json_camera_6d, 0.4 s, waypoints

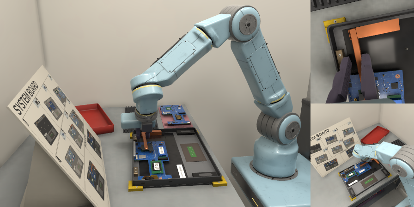R -31 102 921, -4 74 67, 99 -5 10, 18. Camera 1257, -2 -96 -29
{"arm": {"position": [-0.031, 0.102, 0.921], "rotation": [-0.106, -0.673, 0.732, 0.994, -0.045, 0.102], "gripper": 0.018}}

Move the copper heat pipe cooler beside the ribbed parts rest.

{"arm": {"position": [-0.031, 0.102, 0.921], "rotation": [-0.106, -0.672, 0.732, 0.994, -0.045, 0.103], "gripper": 0.000}}
